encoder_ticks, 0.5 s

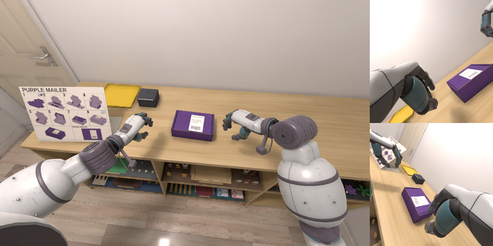R joints 13 25 -4 134 42 -78 -8, 530 -155 191, 21 16 -96, 78 57 27, 30, tips 21 33 154, 30 83 155, 6 84 155. L joints 1 58 -21 137 -11 -41 61, 527 223 169, 56 -13 -82, -79 20 -57, 25, tips 22 -35 153, 30 -80 154, 6 -81 154. Torso joints 555. Base. Head 6 50. Camera 124 7 711, 64 6 -76, 10 -100 0
2196,2335,2003,3568,2523,1163,1961,30,21,33,154,30,83,155,6,84,155,2054,2710,1805,3603,1927,1586,2744,25,22,-35,153,30,-80,154,6,-81,154,555,0,0,2048,2111,2615

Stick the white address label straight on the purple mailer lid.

done
